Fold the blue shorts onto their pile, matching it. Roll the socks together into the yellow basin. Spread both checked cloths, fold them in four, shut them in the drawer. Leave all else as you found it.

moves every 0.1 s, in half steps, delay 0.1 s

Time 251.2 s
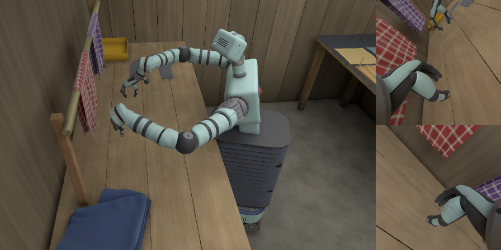C541 R430734590500600500401500490036t513515605i518564605m504564605e504700653 L427731515500600500550500413036t513485604i518436605m503436605e501701471

B520430462
B520430462
B519431462
B519433463
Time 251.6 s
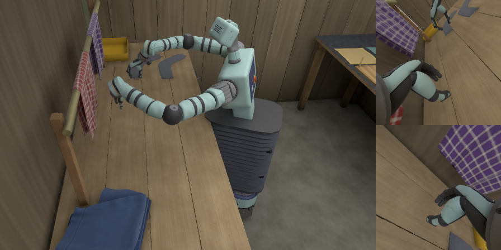C541 R431734641500600500400500501036t513515605i518564605m504564605e512700695 L419731567500600500539500408036t513485604i518436605m503436605e488701515

B519436465
B518438466
B517440468
B516443469
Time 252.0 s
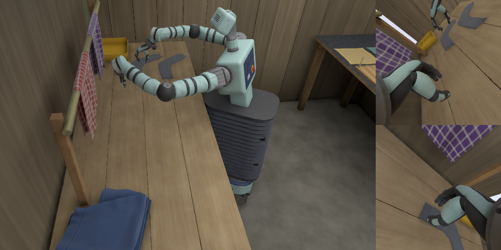C541 R437734687500600500401500512036t513515605i518564605m504564605e523701732 L418732615500600500529500404036t513485604i518436605m503436605e480701555

B516446471
B515450473
B513455475
B512460478
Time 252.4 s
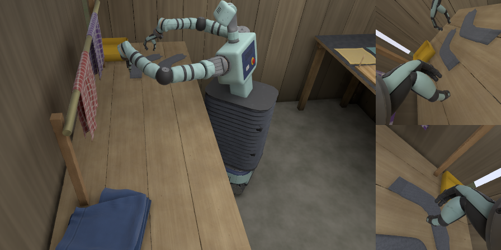C541 R446734725500600500402500521036t513515605i518564605m504564605e535701760 L420731654500600500521500402036t513485604i518436605m503436605e477701587

B511464481
B509469483
B508475486
B506480489
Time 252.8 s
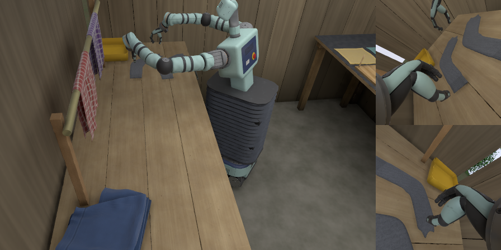C541 R454734748500600500403500526036t513515605i518564605m504564605e543701777 L424731679500600500515500401036t513485604i518436605m503436605e477701608

B505485492
B503491495
hold
hold
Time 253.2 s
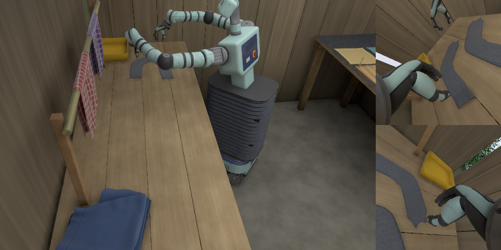C541 R457734757500600500404500528036t513515605i518564605m504564605e546701782 L426731689500600500513500401036t513485604i518436605m503436605e477701614

hold
hold
hold
R498514504 L501514503
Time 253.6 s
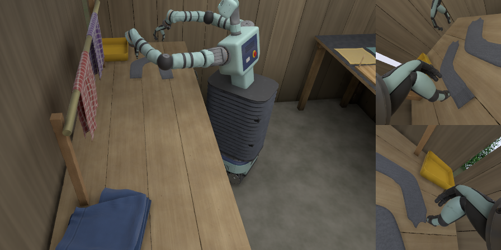C541 R457734756500600500404500528036t513515605i518564605m504564605e546701782 L426731688500600500513500401036t513485604i518436605m503436605e477701614

R494530506 L496532503
R489548508 L491550504
R485560510 L490564506
R484566512 L489572508
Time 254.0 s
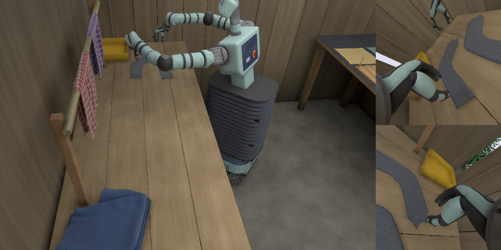C541 R455742758500600500404500528036t513515605i518564605m504564605e545706781 L424740689500600500513500401036t513485604i518436605m503436605e476706615

R483564511 L489572508
R483564511 L489570508
R485562510499500502500 L492568507
R488552509 L493556505
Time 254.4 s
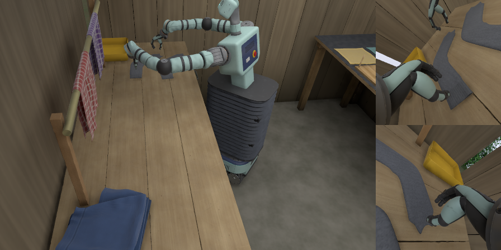C541 R450756760500600500404500528036t513515605i518564605m504564605e544714777 L421756691500600500513500401036t513485604i518436605m503436605e475714619

R493538508 L495540504
R498522504 L499522502
R502512501 L502512501
R503512499 L502512501
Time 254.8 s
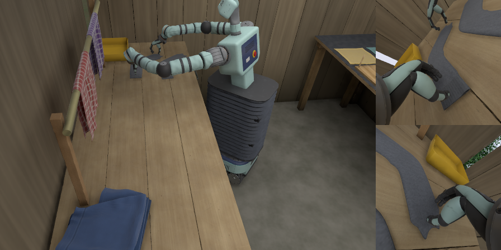C541 R449764762500600500404500528036t513515605i518564605m504564605e543717775 L420764691500600500513500401036t513485604i518436605m503436605e475718620

R503516499 L503516499
R502518501 L503518499
R502518501 L502516501
R503514499 L502512501
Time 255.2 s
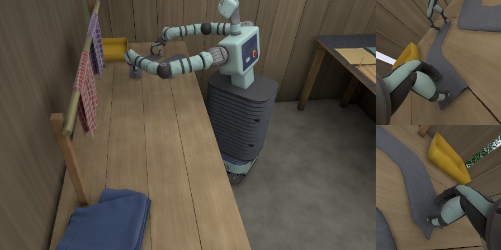C541 R448768762500600500404500528036t513515605i518564605m504564605e543719774 L420768691500600500513500401036t513485604i518436605m503436605e476720621

R504508500 L503508499
R504504500 L503504499
hold
hold
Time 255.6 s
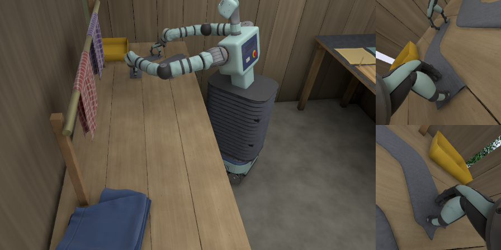C541 R449769762500600500404500528036t513515604i518564605m504564605e543720774 L420769691500600500513500401036t513485604i518436605m503436605e476720621

R502500501
Rt500505500i500496500m500495500 L504500502t500496500i500504500m500505500
R502502501 L503502504
R503504499i500496500m500495500 Lt500496500i500504500m500505500
Rt500505500i500496500m500495500 L501502503t500497500i500504500m500505500
Ri500496500m500495500 L500502504t500497500i500504500m500505500
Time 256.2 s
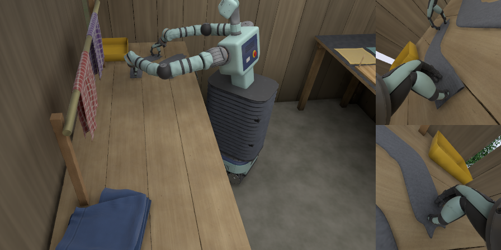C541 R449769762500600500404500528027t512519605i518559605m504558605e543720774 L420769692500600500513500401028t513482604i517441605m503441605e476721621

Rt500505500i500496500m500495500 L502502505t500497500i500504500m500505500
Rt500505500i500496500m500495500 L502502505t500496500i500504500m500505500
Rt500505500i500496500m500495500 Lt500496500i500504500m500505500
Rt500505500i500496500m500495500 L501502503t500496500i500504500m500505500
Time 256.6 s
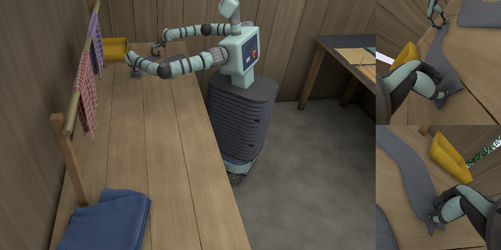C541 R449769762500600500404500528018t512523605i518554605m504553605e543720774 L420769693500600500513500401020t513479604i517446605m503446605e475721622

Rt500506500i500496500m500495500 L501502503t500496500i500504500m500505500
Rt500506500i500496500m500495500 L500502504t500496500i500504500m500505500
Rt501507500i500495500m500495500 L500502504t500496500i500504500m500505500
Rt501507499i500495500m500495500 L503502504t500495500i500504500m500505500
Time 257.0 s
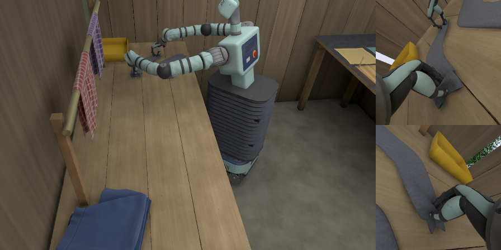C541 R449769761500600500404500528008t512528605i518550605m504547606e543720774 L420769694500600500513500401011t513475604i517450605m503452605e475721623

Rt501508499i500495500m500494500 L503502504t500495500i500504500m500506500
R502504501t500507500i500494500m500494500 L500502504t500495500i500505500m500506500
Rt500504499i500494499 L500502504t500495500i500505500m500506500
Rt501502499i500493498m500499499 L503502504t500494500i500505500
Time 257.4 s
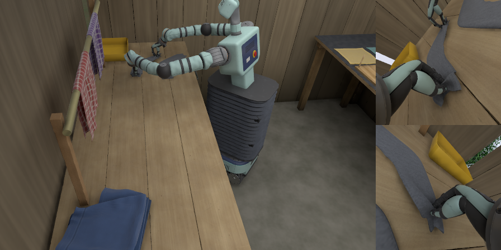C541 R449769762500600500404500528000t512531606i518546606m503543607e543720774 L419769695500600500513501401002t513471605i517455606m503458606e475721624

Rt501514496i499493497m500495497 L503504504t500493499i500506498
Rt503529489i498485493m501491495 L501504503t501490497i500506498m501505498
Rt505540478i497477487m501486492 L500504504t502474489i498515493m501509495
Rt506543474i497474485m501484490 Lt505462479i497522487m502514491
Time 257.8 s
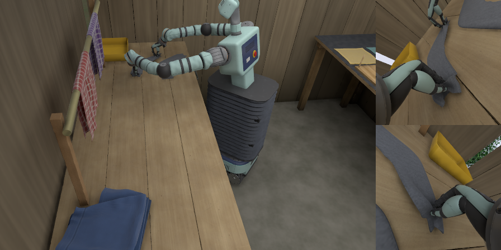C541 R449769762500600500404500528000t513532606i519544606m505543606e543720774 L419769695499600500513500401000t513471606i518459605m503460606e475721624

Lt506459476i496525485m501515490
Rm501484491
hold
hold
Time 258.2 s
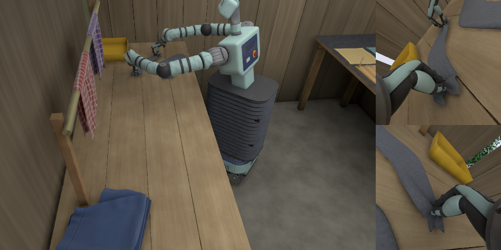C541 R449769761500600500404500528000t512532606i518543606m503542606e543720774 L419769696500600500513500401000t513469605i518459605m503462606e475721625

hold
Rm502485491
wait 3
R504494502 L502492501
R505482503 L504480500
R510466503 L509466500e498476492
R513456501e505474519 L515456502
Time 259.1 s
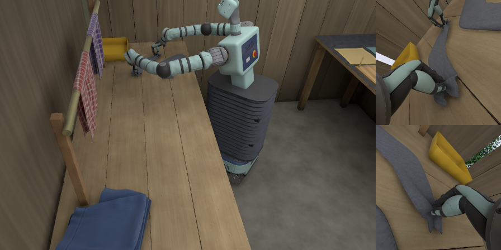C541 R449767762500600500404500528000t512532606i518543606m503542606e544718776 L420767696500600500513500401000t513469605i518459605m503462606e474718623

R520454502 L520454502498498499500
R523458504500498500500 L524460502
R527462506 L532462504500498500500
R530464508500498500500 L538462505500496500500
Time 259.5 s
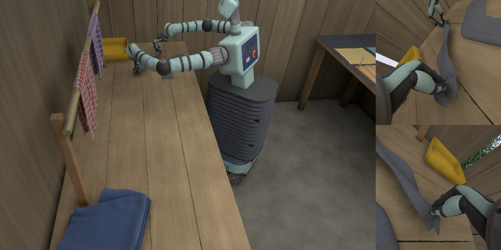C541 R453757763500600500404500527000t512532606i518543606m503542606e547713782 L424757696500600500514500401000t513469605i518459605m503462606e475713619

R535468508500496500500 L544468504
R537476507 L545478505500498500500
R537488507498498499500 L545488505500498500500
R536496509499496497500 L545494505501496498500
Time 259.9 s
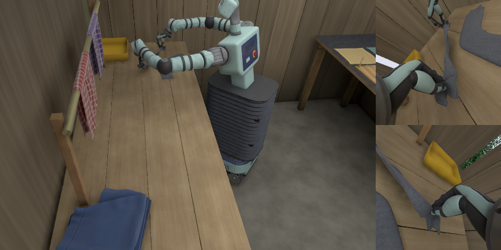C541 R460751764499600500403499525000t512532606i518543606m503542606e552711790 L433751697499600500516500401000t513469605i518459605m503462606e477708614

R536498509 L545498506
R538500510500496500500 L545500505500498500500
R541500509500496500500 L545500505500496500500
R541500509500496500500 L547500506
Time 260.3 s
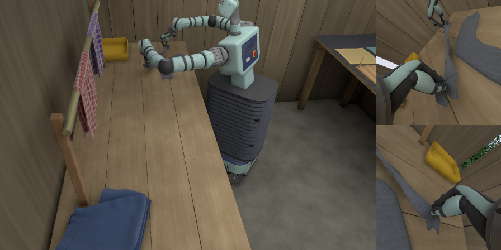C541 R468751766500600500403500523000t512532606i518543606m503542606e558711797 L443751698499600500519500402000t513469605i518459605m503462606e479706610

R541500509 L550500505498498499500
R542500507500496500500 L550500505498496499500
R544500508 L550500505
R543500510499496497500 L552500506500498500500
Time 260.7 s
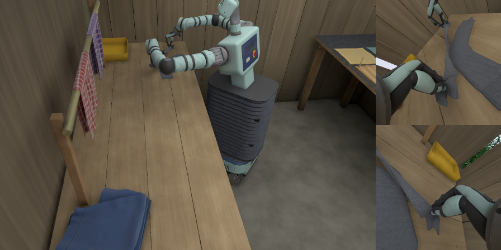C541 R477751768499600500402499520000t512532606i518543606m503542606e565711803 L453751699499600500522500402000t513469605i518459605m503462606e480704607

R535500508 L543500505500498500500
R527500506 L530500503501498498500
R515500502500500500500 L515500502
L506500501
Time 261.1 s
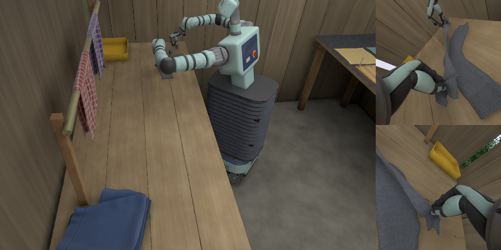C541 R483751769500600500402500519000t512532606i518543606m503542606e569711806 L461751700500600500523500403000t513469605i518459605m503462606e481703606

R502500501
hold
hold
hold
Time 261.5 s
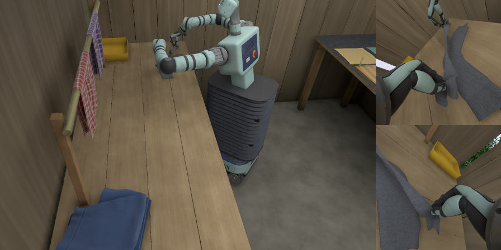C541 R483751769500600500402500519000t512532606i518543606m503542606e569711806 L461751700500600500523500403000t513469605i518459605m503462606e481703606

L501500498
hold
L501500498
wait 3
R508504498 L508504498
R514510496 L514510496
R519516495 L519516495
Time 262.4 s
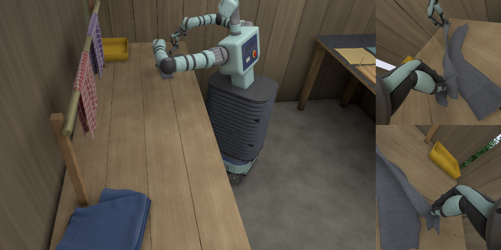C541 R484752769500600500402500519000t512532606i518543606m503542606e570712806 L462752700500600500523500403000t513469605i518459605m503462606e481703605

R523520492 L522520494
R523524492 L523524492
R522524494 L523524492
R522524494 L520524493
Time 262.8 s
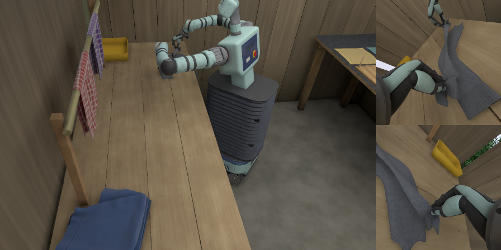C541 R489757767500600500402500519000t512532606i518543606m503542606e573714807 L466757699500600500523500403000t513469605i518459605m503462606e483704604

R520526493 L519524495
R519526495 L519528495
R518528496 L517528494
R516528495 L516528495
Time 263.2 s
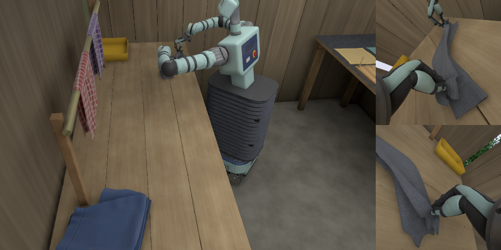C541 R493762766500600500402500519000t512532606i518543606m503542606e575718808 L470762697500600500523500403000t513469605i518459605m503462606e483706603

R515528494 L516528495
R512524495 L512524495
R508516498 L508516498
R505510498 L505508498499500502500
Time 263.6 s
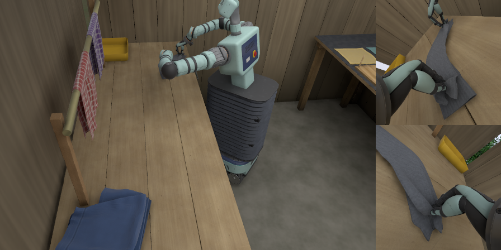C541 R495768765500600500402500519000t512532606i518543606m503542606e577721808 L473768697500600500523500403000t513469605i518459605m503462606e483708602

hold
hold
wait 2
Rt505537479i498478488m502488493 L502502496t505465480i497522488m502510493
Rt502517492i499495496m501502497 L503502495t502483492i499505496m500496498
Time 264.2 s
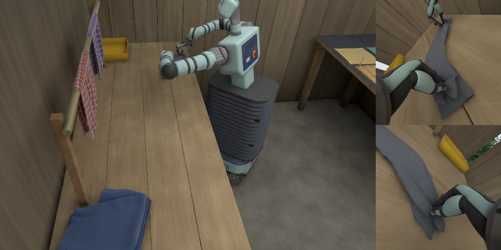C541 R495769765500600500402500519000t512532606i518544606m503542606e577721808 L473768696500600500523500403000t513469605i518459605m503462606e483708602

Rt501490498i500515500m501517499 L503502495t501507499i500485500m500482500
Rt501480499i500520500m501520500 L501502494t500516500i500479500m501475502
Rt501476499i500522499m501518500 L502500492t500521500i499478499m501479500
Rt500481499i500517498m500512500 Lt500518500i499483499m501485499
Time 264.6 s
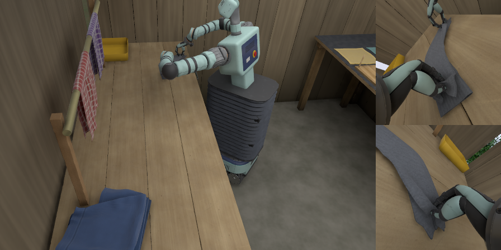C541 R495769765500600500402500519024t513522604i518558606m503558605e577721808 L473769695500600500523500403021t513477604i518443605m503443606e484708601

Rt500494500i500511499m500508500 L503500495t500513499i499489499m501491499
Rt500500501i500502500m500503500 L503500495t500503500i500498500m501495499
Ri500496501m500500501 L504498493t500495500m500496500
R503498499t500502500i500495501 L504500493t501482498i500509500m499504500
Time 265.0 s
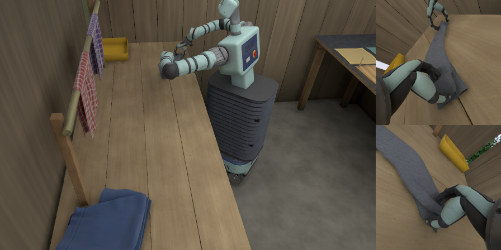C541 R495769765500600500402500519045t513511604i518570604m504567605e577721808 L474769694500600500523500403046t513490604i517431604m504432604e485707600

Rm500499500 L502500492t502470493i500516498m499510499
Rm500499500 L501500494t504464486i500523495m500514497
Ri500499500 L503500495t502476491i500516496m500511498
L503500495t500494499i500506499
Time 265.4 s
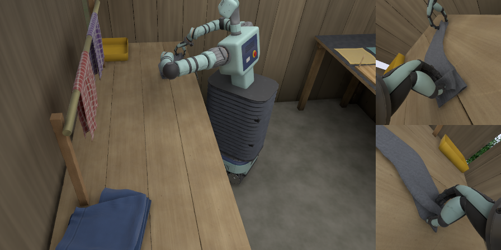C541 R495768765500600500402500519041t513513604i518566605m504566605e577721808 L474769693500600500523500403001t515459597i518448603m504442603e486706599

L502498496t499504503i500502500m500501501
Lt499507504i500502500
Lt499508505i500500501m500499502
Lt499507503i500498501
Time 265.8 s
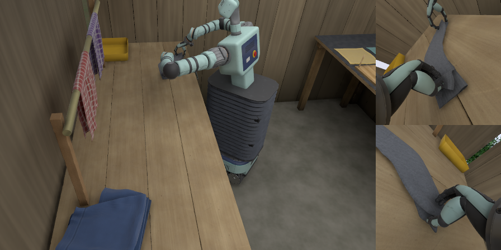C541 R495768765500600500402500519040t513513604i518566605m504566605e577721808 L474768692500600500523500403003t514462600i518448603m504445603e486706599

Lt499505502m500500501
L503500499
Lt500503501
Li500499500
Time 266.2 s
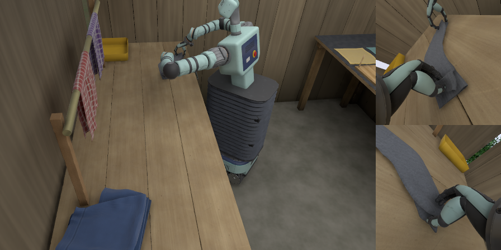C541 R495768765500600500402500519040t513513604i518566605m504566605e577721808 L474768692500600500523500403011t513469603i518446604m503444605e486706599

Lt500502501i500498501
Lt500502501
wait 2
R500478500 L501492498
R500460500500498500500 L502484496t500503500i500498500m500498500
R504460497500492504500e507474508 L504482497t500510501i500494500m500494501
